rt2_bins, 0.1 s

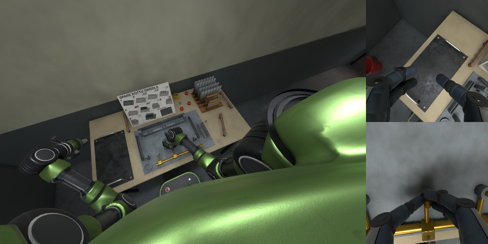R 403 -57 46, 2 -11 -99, 5 -99 11, 6, tips 0 -14 144, 12 4 142, -12 14 146. L 482 413 356, 32 30 -90, 57 -82 -7, 30, tips 0 24 146, 12 -23 147, -12 -23 147. Base. Camera 93 -25 1003, 44 -19 -88, -39 -92 0

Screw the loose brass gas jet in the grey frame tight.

0 127 129 128 120 126 169 244 128 128 128 128 128 128 128 128 128 128 128 128 128 128 128 194 128 128 128 128 128 128 128 128 128 128 128 128
